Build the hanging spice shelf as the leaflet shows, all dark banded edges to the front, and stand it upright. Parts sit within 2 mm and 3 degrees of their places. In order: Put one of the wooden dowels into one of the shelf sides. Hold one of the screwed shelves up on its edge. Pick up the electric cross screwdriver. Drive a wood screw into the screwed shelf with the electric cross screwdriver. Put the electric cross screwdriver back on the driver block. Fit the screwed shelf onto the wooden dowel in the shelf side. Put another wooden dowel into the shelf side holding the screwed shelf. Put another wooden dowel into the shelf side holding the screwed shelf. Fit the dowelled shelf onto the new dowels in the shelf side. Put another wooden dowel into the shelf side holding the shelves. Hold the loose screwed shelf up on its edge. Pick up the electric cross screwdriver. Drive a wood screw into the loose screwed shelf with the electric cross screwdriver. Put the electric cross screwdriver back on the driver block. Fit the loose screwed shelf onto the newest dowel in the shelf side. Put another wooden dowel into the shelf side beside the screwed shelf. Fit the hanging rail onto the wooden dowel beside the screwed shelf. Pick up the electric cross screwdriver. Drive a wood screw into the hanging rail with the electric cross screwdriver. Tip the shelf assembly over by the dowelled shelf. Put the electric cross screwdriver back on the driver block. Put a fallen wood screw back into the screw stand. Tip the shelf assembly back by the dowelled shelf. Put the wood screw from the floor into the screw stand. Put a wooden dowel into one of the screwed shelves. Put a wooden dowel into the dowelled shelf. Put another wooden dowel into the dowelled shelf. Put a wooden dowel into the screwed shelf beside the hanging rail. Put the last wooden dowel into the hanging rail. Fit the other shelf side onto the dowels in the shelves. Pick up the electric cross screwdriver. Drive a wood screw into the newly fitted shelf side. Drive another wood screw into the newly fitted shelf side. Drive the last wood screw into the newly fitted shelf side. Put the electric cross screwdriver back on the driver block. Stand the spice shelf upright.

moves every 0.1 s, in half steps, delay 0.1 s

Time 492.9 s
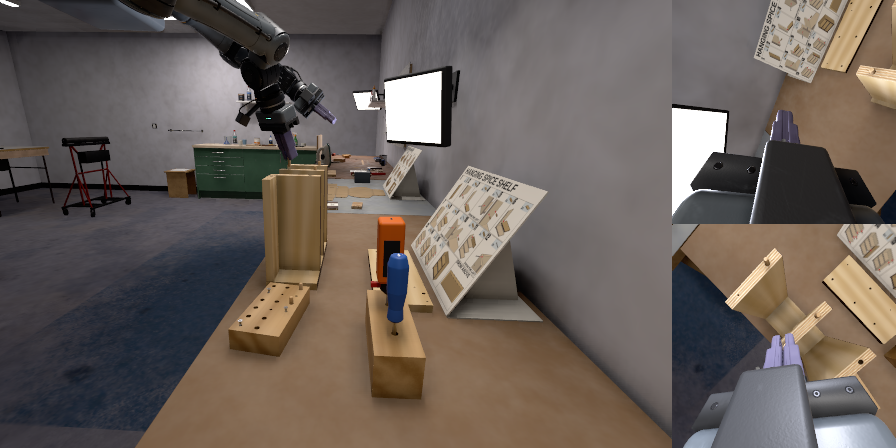C517 R469523472525590535581500441006e436454374 L497498529577558473437576482000e396434606

R500510500
R502512501e504496502
R502514501e502498501
R503516499
R503520499
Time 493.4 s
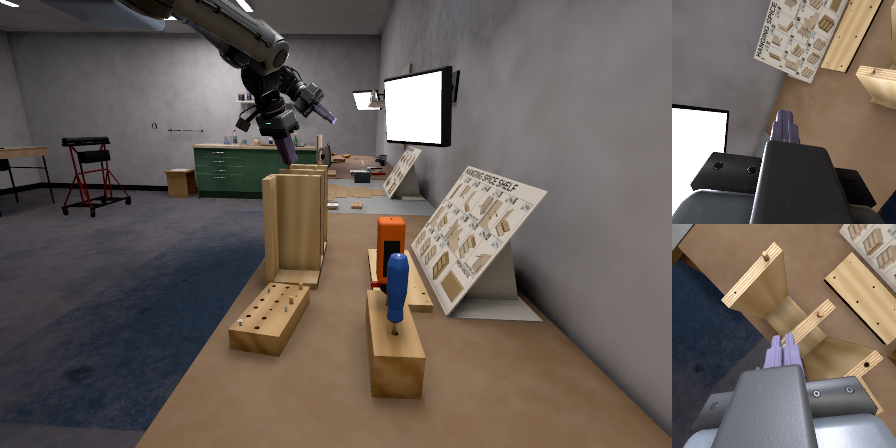C517 R469526472525590535581500441006e436454374 L497498529577558473437576482000e396434606

hold
R503514499
hold
hold
R503510499
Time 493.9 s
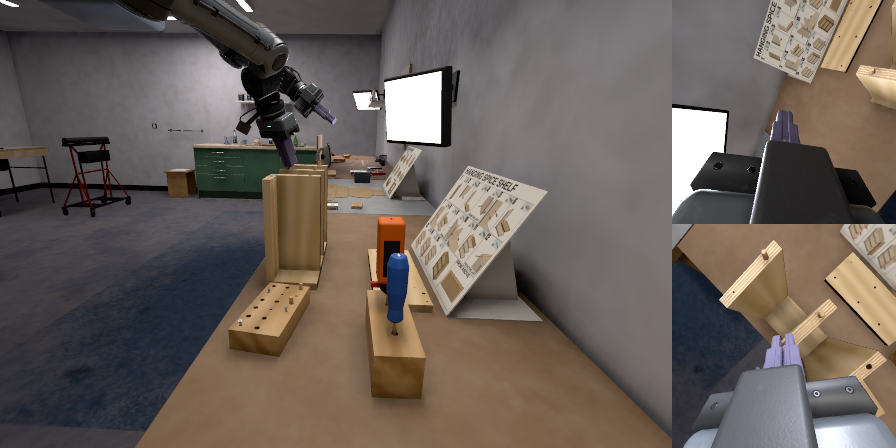C517 R469527473525590535581500441006e436455374 L497498529577558473437576482000e397434606

hold
R501504498
R500498500500500500514
hold
hold
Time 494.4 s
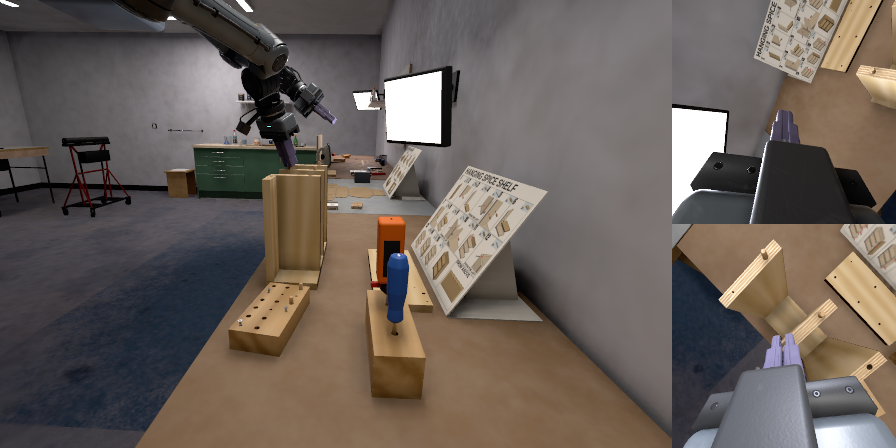C517 R469527473525590535581500441007e436455374 L497498529577558473437576482000e397434606

hold
R500496500
R500482500
R503468499
R512478493497500501500
